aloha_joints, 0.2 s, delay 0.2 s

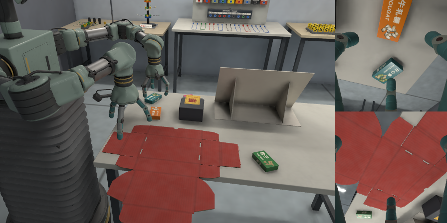R joints 99 34 -89 100 -120 117 117, 498 -154 981, 0 0 -100, 0 100 0, 142, tips 0 -82 147, 71 41 147, -71 41 147. L joints 96 48 -98 98 -119 103 -111, 512 273 902, 0 0 -100, -63 -78 0, 103, tips 0 61 147, 51 -29 147, -51 -29 147. Torso joints 314. Base. Camera 747 -884 1469, -12 86 -50, 99 15 1
[1.670, 0.832, -1.713, 1.717, -2.080, 1.799, -1.935, 0.73, 0.000, 0.061, 0.147, 0.051, -0.029, 0.147, -0.051, -0.029, 0.147, 1.734, 0.594, -1.548, 1.746, -2.103, 2.038, 2.049, 1.00, 0.000, -0.082, 0.147, 0.071, 0.041, 0.147, -0.071, 0.041, 0.147, 0.314, 0.000, 0.000, 0.000]

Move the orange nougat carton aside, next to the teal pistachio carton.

[1.598, 0.768, -1.745, 1.668, -2.089, 1.692, -2.115, 0.67, 0.000, 0.058, 0.147, 0.050, -0.029, 0.147, -0.050, -0.029, 0.147, 1.734, 0.594, -1.547, 1.748, -2.102, 2.039, 2.050, 1.00, 0.000, -0.082, 0.147, 0.071, 0.041, 0.147, -0.071, 0.041, 0.147, 0.314, 0.000, 0.000, 0.000]
